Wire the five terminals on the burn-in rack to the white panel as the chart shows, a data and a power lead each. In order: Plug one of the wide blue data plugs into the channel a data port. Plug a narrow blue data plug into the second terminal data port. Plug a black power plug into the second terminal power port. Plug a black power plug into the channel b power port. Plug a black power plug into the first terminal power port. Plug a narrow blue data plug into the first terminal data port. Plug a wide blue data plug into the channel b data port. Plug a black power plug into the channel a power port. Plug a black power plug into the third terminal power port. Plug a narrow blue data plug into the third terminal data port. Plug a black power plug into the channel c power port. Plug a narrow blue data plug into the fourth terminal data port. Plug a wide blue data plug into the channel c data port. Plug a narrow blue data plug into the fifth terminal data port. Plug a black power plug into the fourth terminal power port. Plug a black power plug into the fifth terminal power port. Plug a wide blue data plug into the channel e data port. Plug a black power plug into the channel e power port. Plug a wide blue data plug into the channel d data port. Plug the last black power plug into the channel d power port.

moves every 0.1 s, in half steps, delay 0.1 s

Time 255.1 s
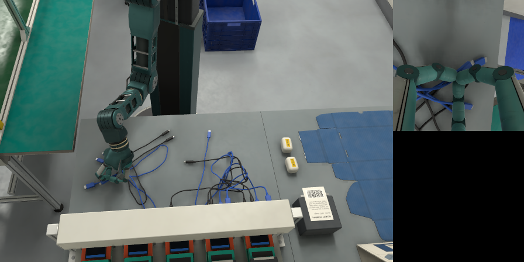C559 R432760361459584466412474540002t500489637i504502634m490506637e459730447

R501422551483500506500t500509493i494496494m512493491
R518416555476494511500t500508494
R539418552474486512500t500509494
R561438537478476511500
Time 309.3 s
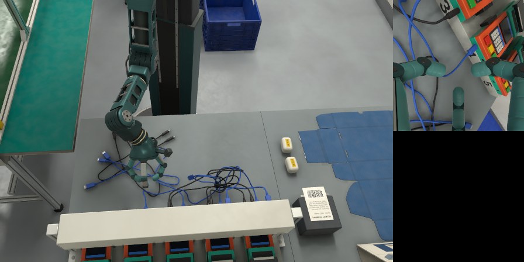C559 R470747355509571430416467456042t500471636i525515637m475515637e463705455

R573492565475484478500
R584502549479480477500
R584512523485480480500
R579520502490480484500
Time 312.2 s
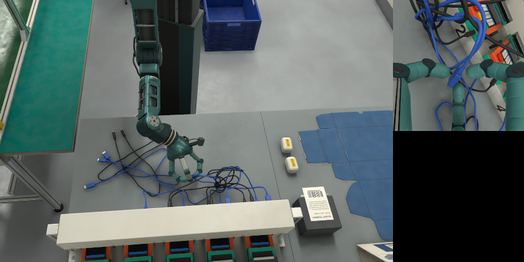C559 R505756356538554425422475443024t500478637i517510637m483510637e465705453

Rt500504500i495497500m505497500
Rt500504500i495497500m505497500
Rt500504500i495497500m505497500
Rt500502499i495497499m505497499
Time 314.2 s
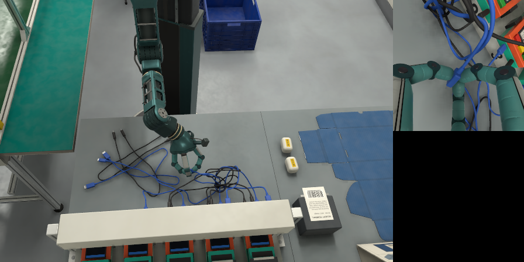C559 R504759364521575437414483452006t500483637i507504636m492504636e466706456

R505514523529518508500
R505518523529520508500
R507520521529520508500
R507520519529518506500
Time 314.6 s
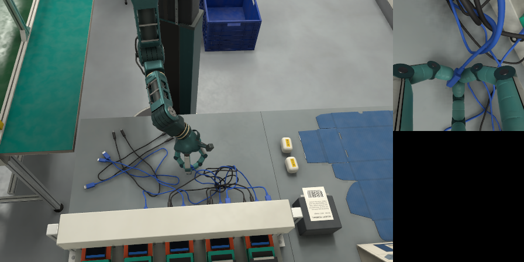C559 R504763369508588453409487462006t500483637i507504636m492504636e468705453

R506520515525514506500
R504522513519512505500
R502522510
R499520508504502501500
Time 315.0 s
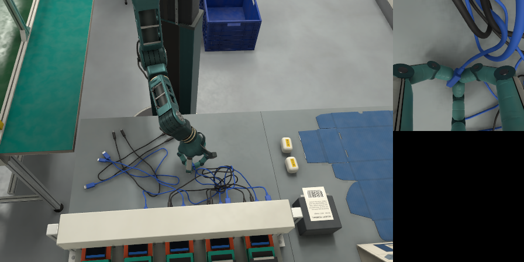C559 R505768373500595468405489469006t500483637i507504636m492504636e469704449

R499512506
R500504502
hold
hold
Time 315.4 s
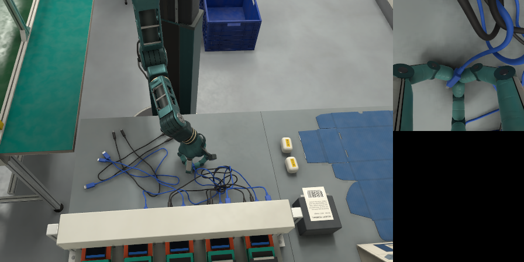C559 R505770374500595468405490469006t500483637i507504636m492504636e469704449

R504502515504504501500
R506502529508510499500
R507502535510512498500
R507500535510510498500
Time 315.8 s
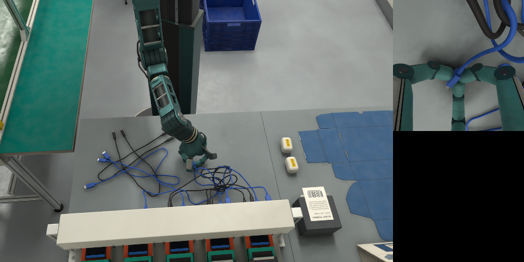C559 R506770377499596472404491473006t500483637i507504636m492504636e469705452

R507500535510510499500
R507500533510510499500
R507502535510510498500
R507500533510510498500
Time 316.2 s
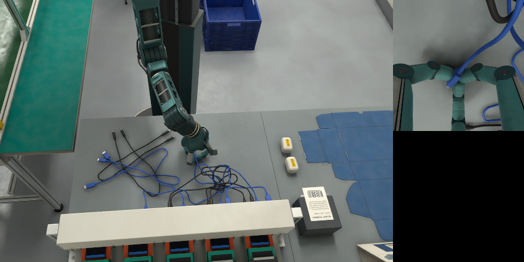C559 R507770385498598480402494480006t500483637i507504636m492504636e468705455

R507502535510512499500
R505502533508510499500
R503500521504506499500
R501500506502502498500
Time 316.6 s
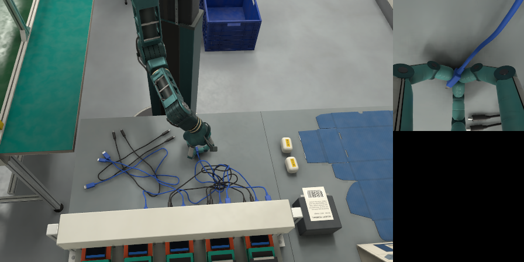C559 R509770392498599486401496487006t500483637i507504636m492504636e467706459

hold
hold
hold
R501502510
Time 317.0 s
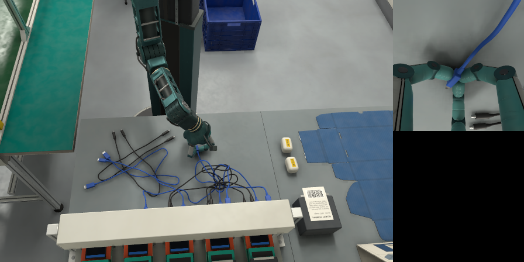C559 R509770392498599487401497488006t500483637i507504636m492504636e467706458

R501504518
R501506518
R500506514
hold
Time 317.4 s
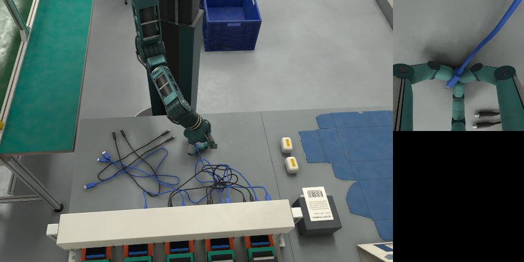C559 R509771395498599486401497488006t500483637i507504636m492504636e466706461

hold
hold
Rt500506497i494497495m507496495
Rt500501500i499500500m501500500
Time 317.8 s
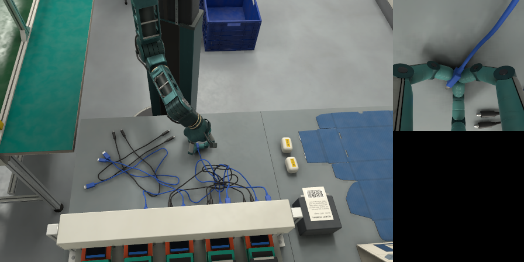C559 R509771395499599487401497488005t500483637i506504636m493504636e466706461

Rt500499500i501500500m499500500
Rt500498500i501501500m498501500
Rt500498500i502501500m498501500
Rt500498500i502501500m497502500
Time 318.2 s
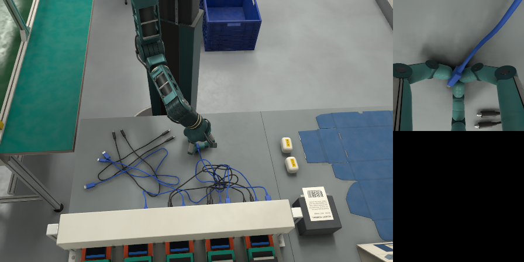C559 R509772396498599487401497488010t500480637i508505637m491505636e466706461

Rt500493499i511506499m490506500
Rt500491500i513508499m488507500
Rt500494500
Rt500499500
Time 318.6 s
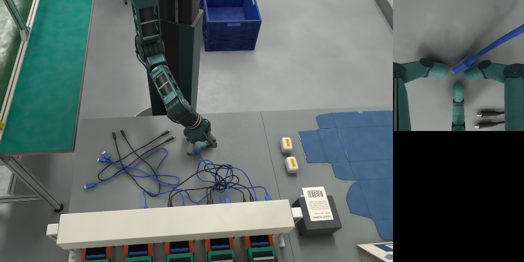C559 R509772396498599487401497488032t500472637i519511636m481511636e466706461

Rt500503500i502501501
R500498500t500496501i497498499m502499499
Rt500502500i500500501m499500500
R500498500
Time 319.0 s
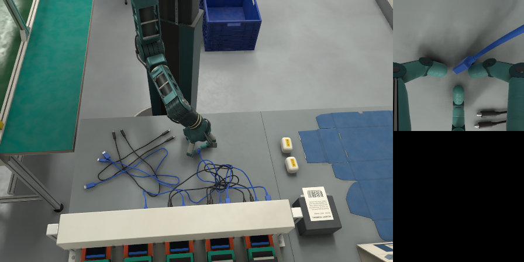C559 R509771396498599487401497488033t500472637i520511636m480512636e466706461

R500496500
R500496500i501501500
R500490502
R501476504
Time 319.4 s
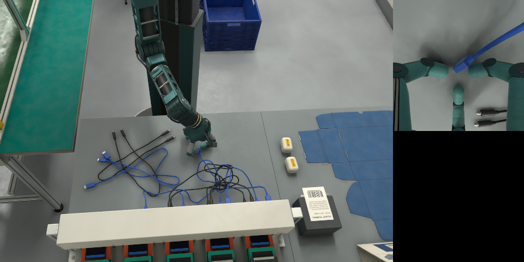C559 R509770396498599487401497488033t500475637i521512637m478512636e466706462

R501464508
R500454516
R499454522
R499462520
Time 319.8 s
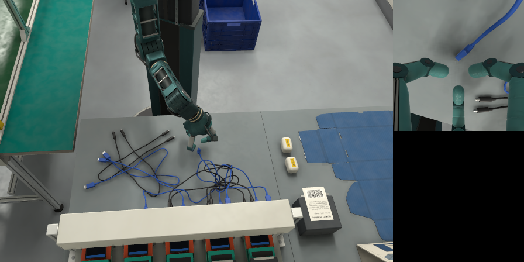C559 R509761399498599486401497487033t500475637i522512637m478512636e465706464

R500474512
hold
hold
hold
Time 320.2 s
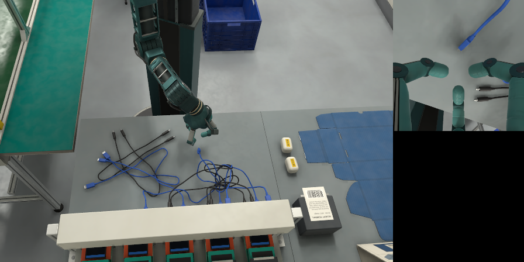C559 R509758401498599487401497488033t500475637i522512637m478512636e464706465

hold
R494484497498498500500t500504500i496498500m504498500
R489472494496492499500t500502499i497498499m502499499
R489476494492482501500t500502500i498499500m501499500
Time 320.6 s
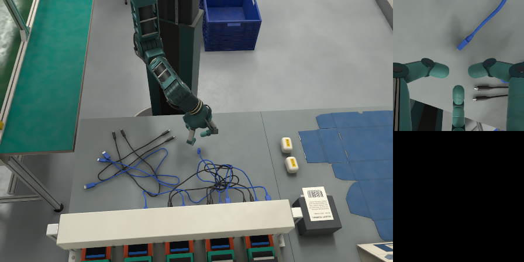C559 R508755400499599485401497485028t500478637i519511636m480511636e464706466

R493486495488472502500t500500499i499499499m501499499
R496492497484468502500t500503498i495497497m505497498
R496494497482466499500t500499500i499500500m500500501
R496494499482466499500t500502499i496498498m503498498
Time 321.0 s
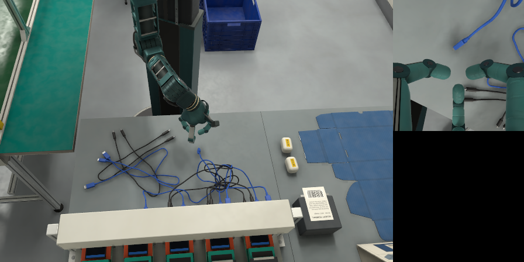C559 R507753399503597474407493464023t500479635i516509635m483510635e463706468

R494492499484468502500t500500502i501501502m499500502
R494492497484468502500t500502499i498499499m503499499
R497494495484468502500t500504498i495497497m506496497
R497494495482468501500t500500501i502501501m499500501
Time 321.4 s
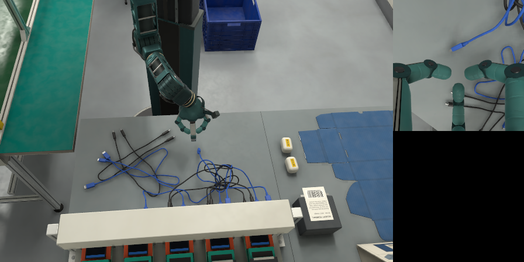C559 R506751398510593464418487444019t500481635i515509634m485509635e462706470

R496494497482468501500
R494494497482468501500t500498502
R495496495482468501500
R495496493482468501500
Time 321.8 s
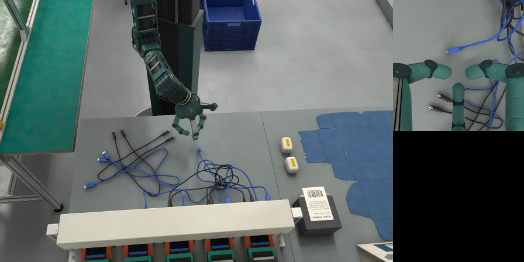C559 R506750397519587454434477428024t500480637i518510636m483510636e462705473

R497496493481468503500
R495496493481468503500
R495496495481468503500
R495496495481468503500
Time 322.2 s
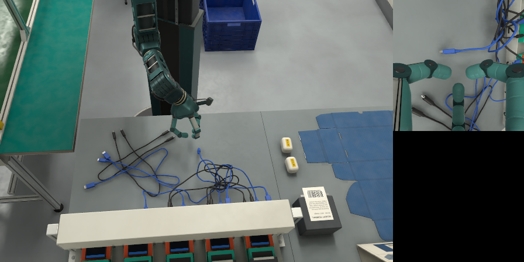C559 R505749396529581448453465419024t500480637i518510636m483510637e462705474

R495496493481468503500
R495498491481468503500
R495498491481468505500
R497500491481470505500
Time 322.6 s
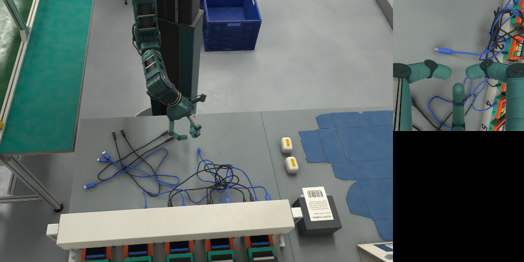C559 R504748394540574446475452416024t500480637i518510636m483510637e463705474

R498500490481470503500
R496500489481468503500
R496500489481468505500
R495500491483468506500
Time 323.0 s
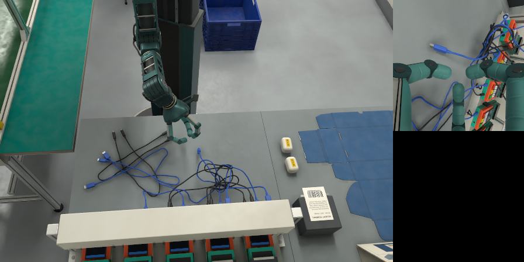C559 R504748392551568447496440420024t500480637i518510636m483510637e463705473

R495500491483468504500
R496500489481468503500
R496502489481468505500
R498502490483468506500
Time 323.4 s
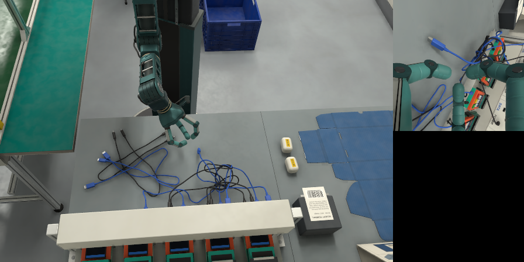C559 R503748390561563452516430430024t500480637i518510636m483510637e464706471

R498502490483468504500
R498502490483468504500
R496502489483468506500
R496502489483468506500
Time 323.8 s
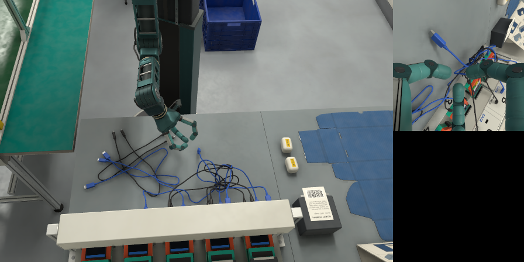C559 R502748388570559460534423445024t500480637i518510636m483510637e465706467

R498502490483466504500
R498504490483466504500
R498504490483468504500
R498502490483468504500
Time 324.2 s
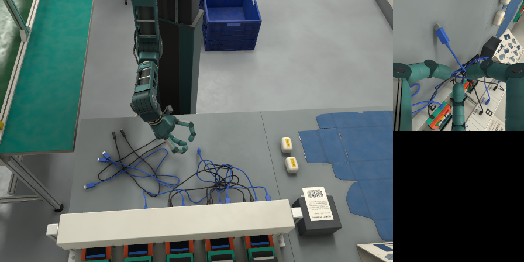C559 R502749386577557471547419466024t500480637i518510636m483510637e465706462

R498502490483468504500
R498504490483468504500
R499504490483468504500
R499502490483466504500
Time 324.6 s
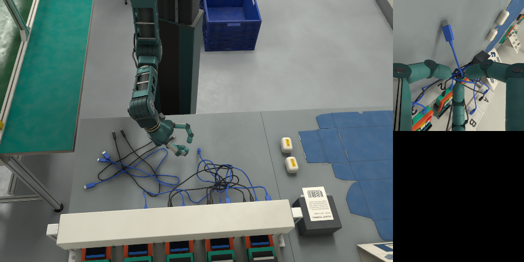C559 R502749384581556482554417485024t500480637i518510636m483510637e465706459

R499502490483466504500
R499504490483468504500
R499504492485468504500
R499504492485466504500
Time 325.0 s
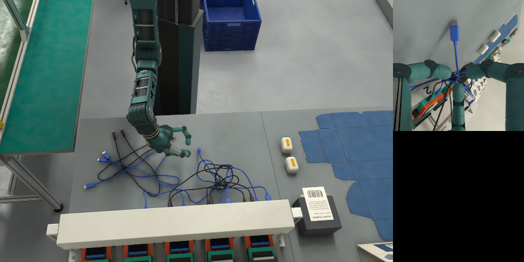C559 R502750382582557498557419513024t500480637i518510636m483510637e465705452

R501504492484466502500
R501504492484468502500
R501504492484468502500
R503504494486466502500
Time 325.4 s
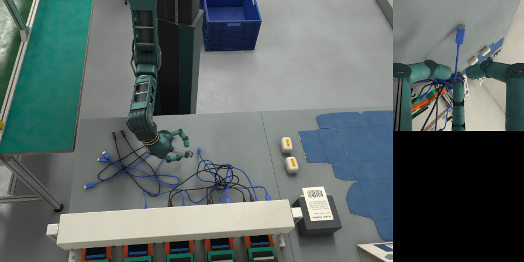C559 R502751381580559511552422536024t500480637i518510636m483510637e465704447

R503506494486466502500
R503506494486466502500
R505506495484466502500
R505506495484466502500
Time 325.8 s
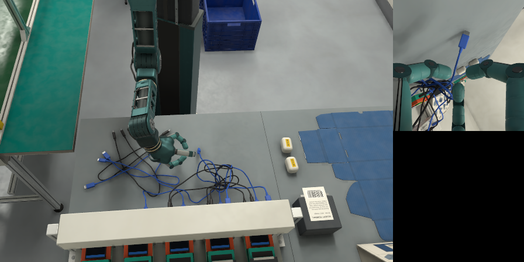C559 R502752381575561524542427554024t500480637i518510636m483510637e465703443

R505506495486468500500
R505506497488470500500
R507506497488474500500
R512514504492482501500
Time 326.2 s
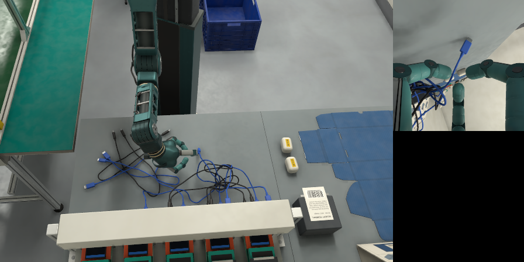C559 R503754380568565535526434571024t500480637i518510636m483510637e466702438

R517518509496490499500
R513512508
hold
hold
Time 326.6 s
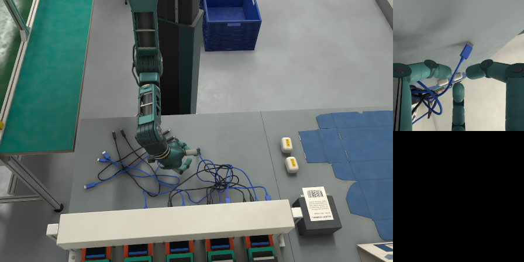C559 R506757381566565537523436573024t500480637i518510636m483510637e467702438

hold
R503508507490494497500
R510516516481488493500
R511518520477486491500
R511516520477484491500
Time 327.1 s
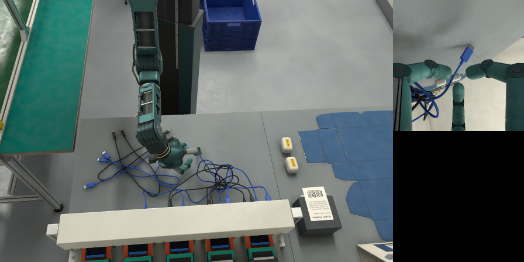C559 R507759383566566535517442580024t500480637i518510636m483510637e467703444

R511516520477484489500
R511518518479486489500
R514520514487492494500
R518520513
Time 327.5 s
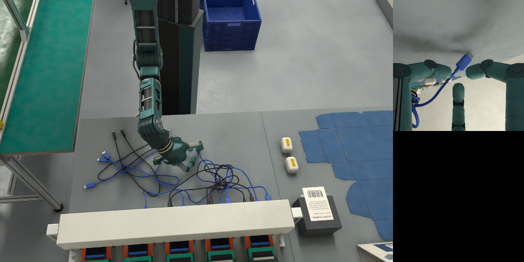C559 R509763387567567532504454589024t500480637i518510636m483510637e466705449

R519518511
R513514506
R508508503
hold
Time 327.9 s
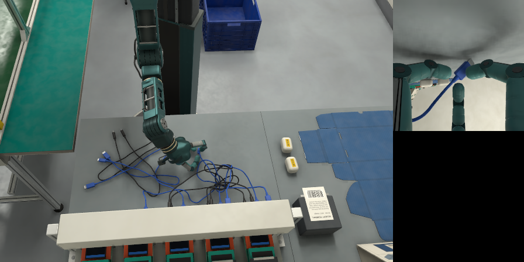C559 R513766389567567531503455589024t500480637i518510636m483510637e467705450

hold
hold
Rt500506500i496498500m504497500
hold
Ri496498500m505497500
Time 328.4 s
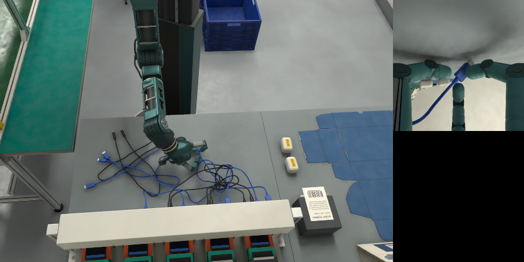C559 R513766389567567531503455589023t500481637i517510636m483510637e467705450

Rt500504500i496498500m505497500
Rt500504500i496498500m505497500
Rt500504500i501500500m500500499
Rt500501498i498499498m504498496
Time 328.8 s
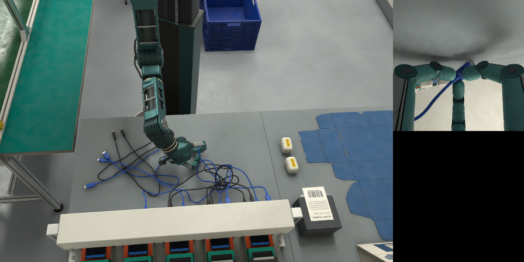C559 R513766389567567531503455589011t500487637i513507637m488507638e467705450

Rt500505496i493496496m509495494
Rt500507495i489494494m512493492
hold
Rt500505497i494496497m510494493
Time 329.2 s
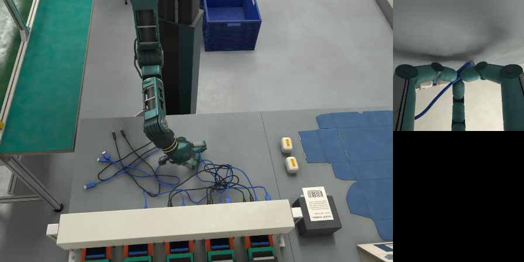C559 R513766389567567531503455589008t500489636i510506634m488507638e467705450

Rm511494492
hold
Rt500505497
hold
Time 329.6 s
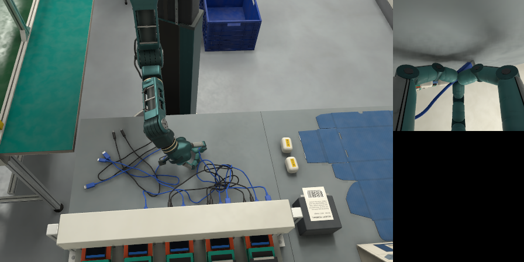C559 R513766389567567531503455589005t500489636i506504632m488507639e467705450

R500496500
R500490500i497498499m512493491
R500480500
R500472500
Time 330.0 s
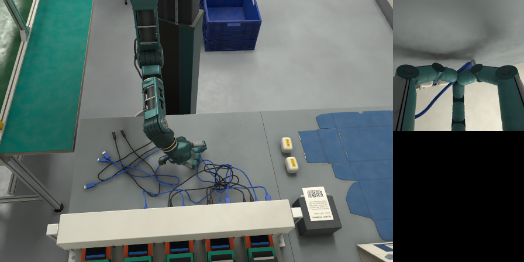C559 R513765389567567531503455589002t500490636i506503632m491505637e467705451

R496468497502502498500i497499499m507496494
R495468491503508496500t500505497m508495494
R492470487505516495500
R492470489509526491500
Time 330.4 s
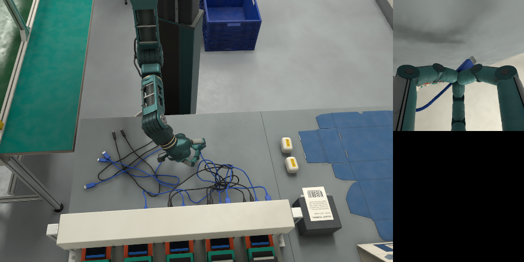C559 R512758387569566529507454588001t500490636i506503633m491505637e466705452

R491472491514532488500
R491474491514532486500
R491474491514532486500
R493476491516532488500
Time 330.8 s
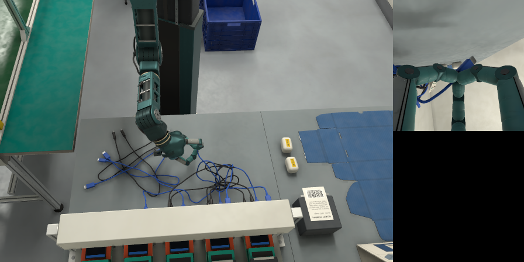C559 R511752385580557518521445581001t500490636i506503633m491505637e465705455

R493478491518530489500
R493478491516530486500
R493480493516530486500
R493480493516530486500
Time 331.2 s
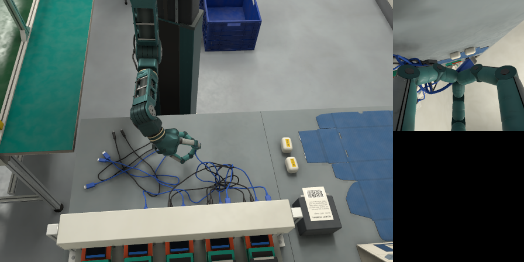C559 R509747383588547504533433567001t500490636i506503633m491505637e465706458

R495482493518530487500
R495480493518530485500
R495482493518530485500
R493482491518530487500
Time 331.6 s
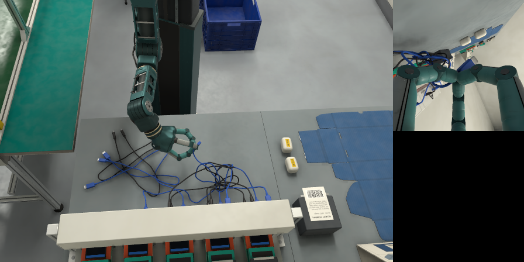C559 R508742381592538490538421549001t500490636i506503633m492505637e465706462

R495482491518528487500
R495482491518528485500
R495482491518530485500
R493482491518530485500i496498498
